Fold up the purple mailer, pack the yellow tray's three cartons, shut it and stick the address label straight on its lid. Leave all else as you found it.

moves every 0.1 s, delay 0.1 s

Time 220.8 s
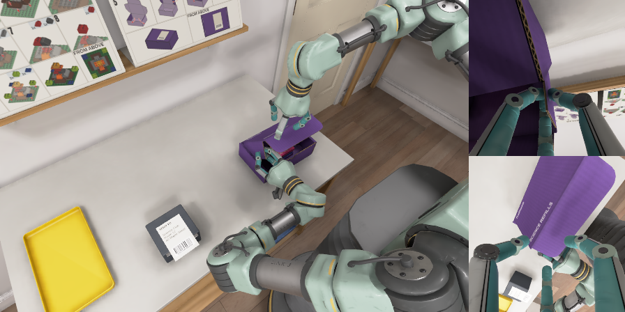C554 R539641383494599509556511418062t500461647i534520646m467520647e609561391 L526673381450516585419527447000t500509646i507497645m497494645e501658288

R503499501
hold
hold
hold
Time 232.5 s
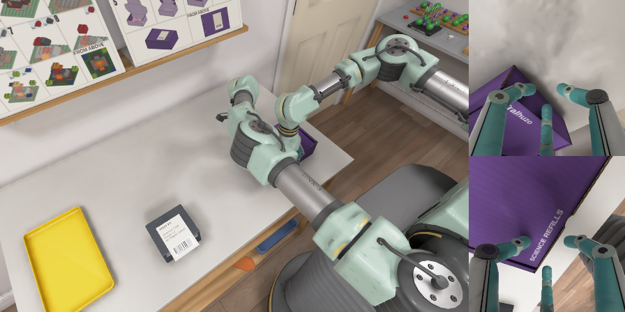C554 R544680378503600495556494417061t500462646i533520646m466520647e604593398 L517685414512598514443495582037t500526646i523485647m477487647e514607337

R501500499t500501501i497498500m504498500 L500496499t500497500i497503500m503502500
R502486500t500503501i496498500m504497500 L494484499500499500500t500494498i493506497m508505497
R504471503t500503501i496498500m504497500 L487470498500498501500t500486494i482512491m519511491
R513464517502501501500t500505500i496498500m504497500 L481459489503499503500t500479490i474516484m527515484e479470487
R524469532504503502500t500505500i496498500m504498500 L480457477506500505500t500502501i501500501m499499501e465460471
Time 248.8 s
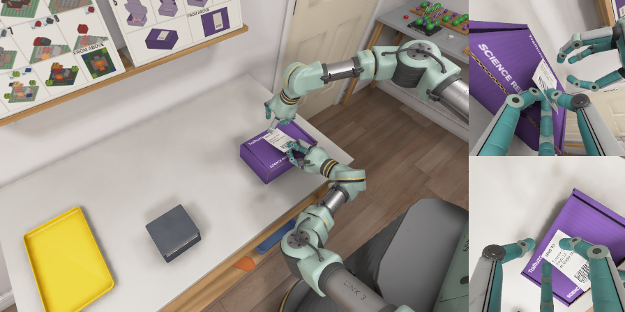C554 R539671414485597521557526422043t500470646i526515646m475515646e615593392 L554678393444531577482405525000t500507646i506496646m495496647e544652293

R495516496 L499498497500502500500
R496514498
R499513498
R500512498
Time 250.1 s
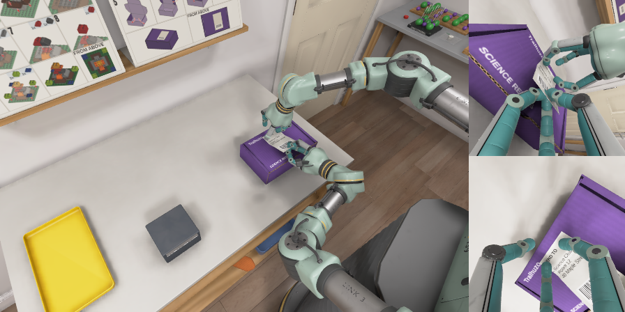C554 R537679413485597521557526422043t500470646i526515646m475514646e612600390 L554678392446531578482405526000t500510647i506498645m495498646e542652292

Lt500505499
Rm497503502 Lt500506499
Lt500506499
Lt500506499
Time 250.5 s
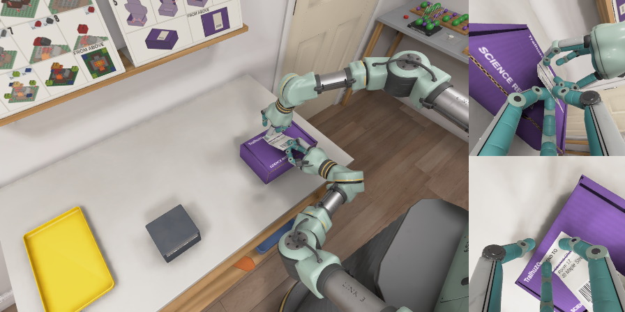C554 R537679413485597521557525422043t500470646i526515646m475514646e612600390 L554678392446531578482405526005t500519646i506503644m495503645e542652292

Rm497504501 Lt500508500
Rm496504501 Lt500510501
Lt500508501
Ri502501502
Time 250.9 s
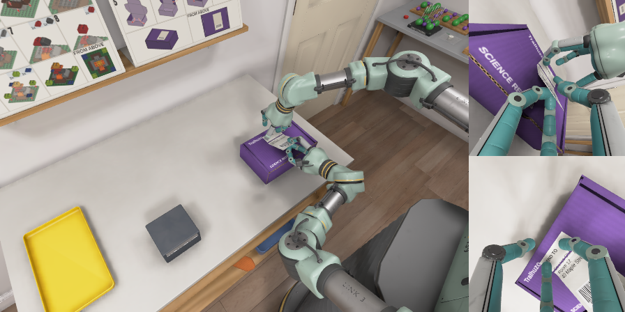C554 R537679413485597521557526422043t500470646i525515646m474514646e612600390 L554678392446531578482405526012t500529646i506503644m496504645e542652292

Rm496504502 L500499499
Ri503501502
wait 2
Rm496505502
L502498495
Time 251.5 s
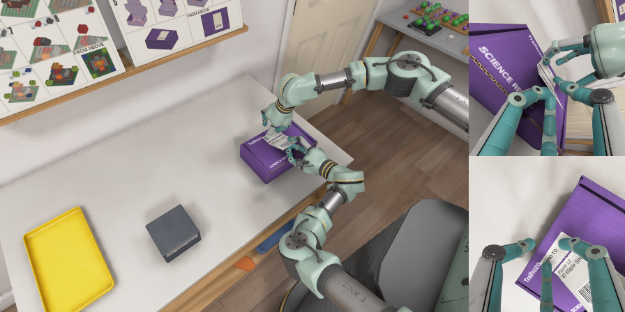C554 R537679413485597521557526422043t500470646i525515647m474514646e612600390 L554678392446531578482405526014t500532646i506504643m496504644e542652292

Ri504502502 L507498488
Rm495505502 L512498481499500499500
L516497477
L513497480
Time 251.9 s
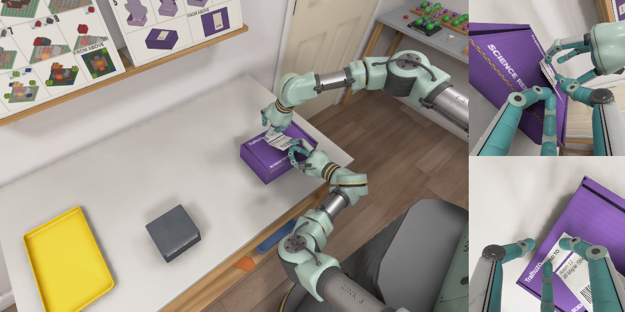C554 R537679413485597521557525422044t500470646i526515647m475516647e612600390 L556678389446532578482405527014t500532646i506504643m496505644e542654291

hold
Ri504502501
L500499499
hold
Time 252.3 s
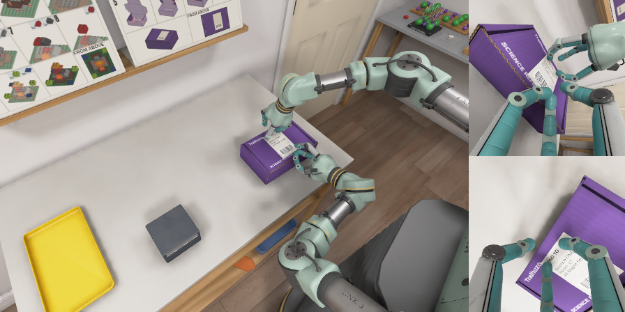C554 R537679413485597521557526422044t500470646i526515647m475516647e612600390 L559678385446532578482405527014t500532646i506504643m496505644e542657288

Rm494503501
hold
Rm494503502
Rm494503502
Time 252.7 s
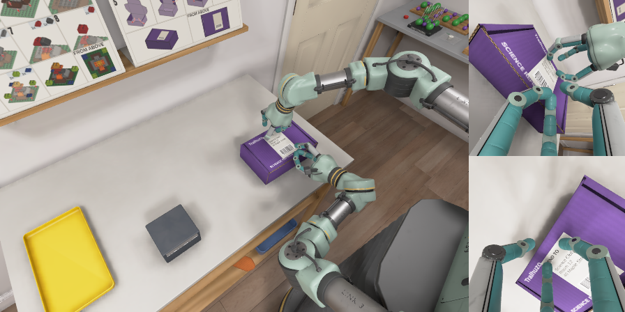C554 R537679413485597521557526422044t500470646i526515646m474516646e612600390 L559678385446532578482405527014t500532646i506504643m496505644e542657288

hold
L499500500
hold
Ri504503502
Rm494502503
hold
Ri505503502
Rm493502503 L498498498
L487493490498500498500
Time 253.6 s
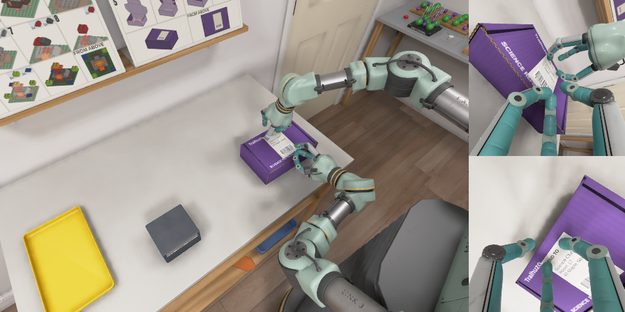C554 R537679413485597521557526422044t500470646i526515646m475515646e612600390 L559678385446532578482405527014t500532646i506504643m496505644e542657288

R501505499 L473487480496499495500e471494485
R501498499 L458483474494499492500
R502492497m492502502 L451482473495499491500
R508489489i504503502 L445482476496499490500
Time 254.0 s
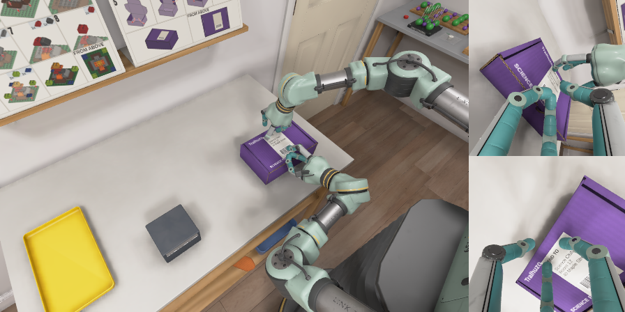C554 R537678413485597520557525422046t500470646i528516647m473515648e612600390 L549675379448540576476408531014t500532646i506504643m496505644e534655284

R514490480i499500500m498501500 L442482478498499489500
R519495475i497498499m504499499e514488506 L440481479499498488500
R518501476i496498498m506498498 L439482480499498487500
R512507483 L439483480499498487500
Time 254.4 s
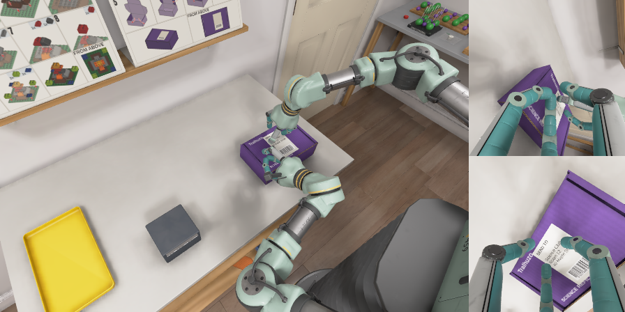C554 R542676407485597521557526422048t500470646i528516648m470516648e617596392 L529669371453549574463413533014t500532646i506504643m496505644e518649272

R506511491 L441484482499499488500
R502510497 L459488487499499491500
R500504499 L480493493
R501495499
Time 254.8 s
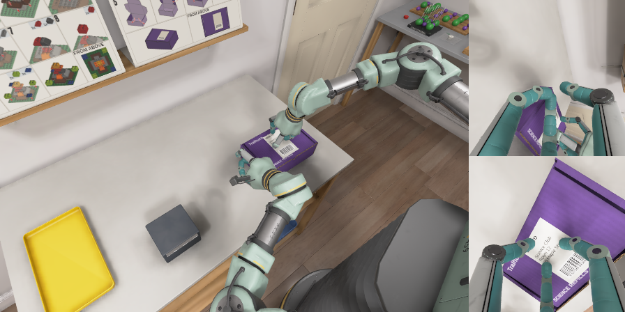C554 R544679404485597521557526422044t500470646i527515646m474515646e618596393 L510665365459555572451420534014t500532646i506504643m496505644e505639260

R502488498
R508487489
R514490480
R518498475
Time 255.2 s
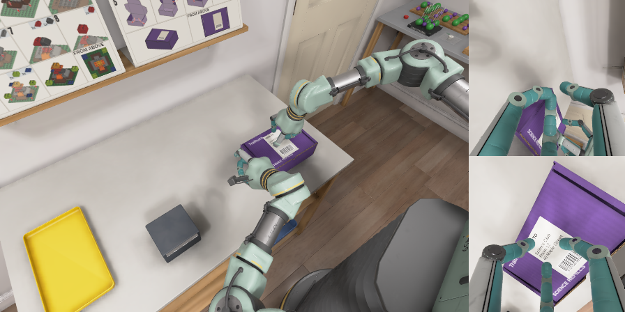C554 R545676402485597521557526422044t500470646i526515646m474515646e619594393 L510665366459556572450420534014t500532646i506504643m496505644e505638259

R516502477
R511508485
R505512493
R502510498
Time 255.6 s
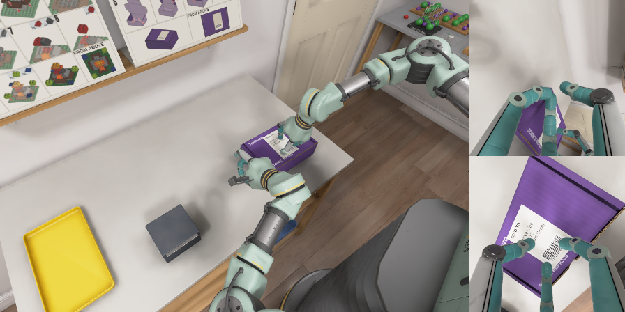C554 R550678396485597521557526422044t500470646i526515646m474515646e623592395 L510664365459556572450420534014t500532646i506504643m496505644e505638259

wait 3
Ri500501501
Rm499502501
hold
R501498499t500495500i504504501m495504501 Lt500492500i499495499m503496497
R501485500t500492500i508506501m491507501 Lt500501500i522481503m479482502
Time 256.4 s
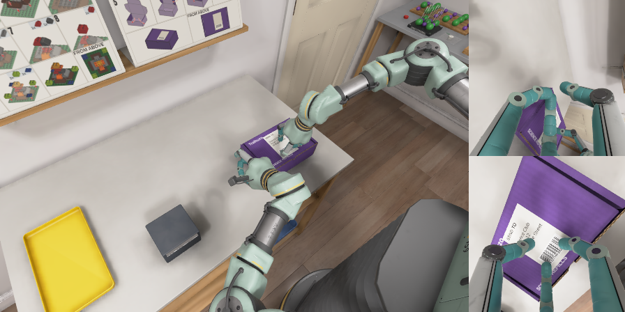C554 R550679395485597521557526422043t500470647i526514646m474514646e622594395 L510665365459556572450420534014t500532646i506504643m496505644e505638259

R504471502i509507501m490507501e505481500 Lt500508500i524484503m472480502
R514461511i505503500m495504500 Li524483503m474482503
R527462520i501500499m500500499 Lt500505500i513490501
R539468529
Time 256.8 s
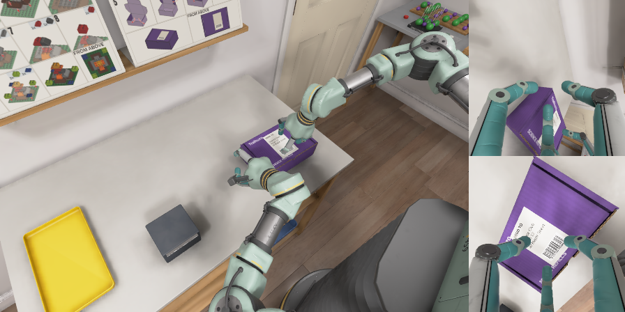C554 R551672397485597521557526422062t500463647i534520647m465521647e625588395 L510665365459556572450420534049t500536646i527488646m473486646e505638259

R544472534i499499500m501498500
R547476537m501499500 Li500499500m500499500
R547476538500500500500
R547477537
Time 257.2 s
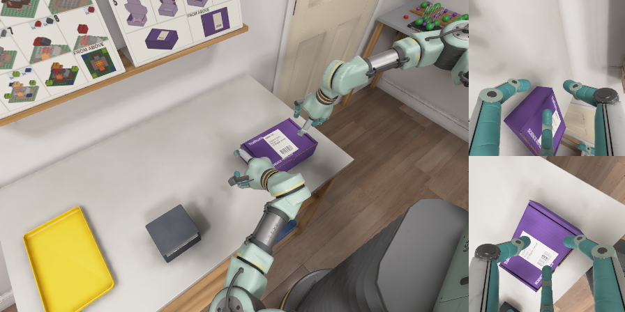C554 R566662408485597521557526422060t500462647i533519647m467519647e642584398 L510665365459556572450420534059t500538647i533481647m467482647e505638259

R544477534e542497500
R531484523e526497499
hold
R503497501
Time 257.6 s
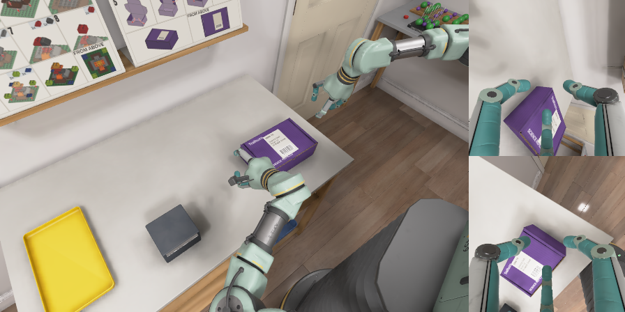C554 R581655421484597521557526422059t500462647i533519647m467519646e659583399 L510665365459556572450420534059t500538647i533481647m467481647e505639259

hold
hold
hold
hold
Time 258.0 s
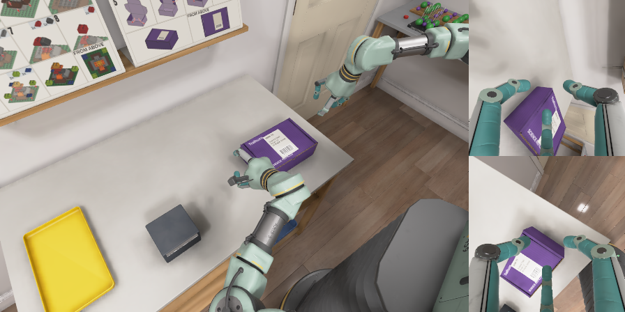C554 R582654422485597521557526422059t500462647i533519647m467519646e659583399 L510665365459556572450420534059t500538647i533481647m467481647e505638259

hold
hold
hold
hold
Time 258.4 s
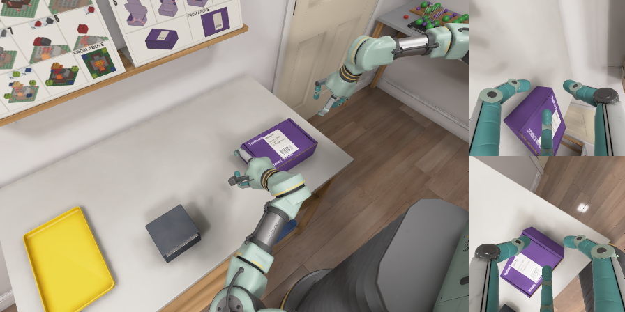C554 R582654422485597521557526422059t500462647i533519647m467519646e659583399 L510665365459556572450420534059t500538647i533481647m467481647e505638259

hold
hold
hold
hold
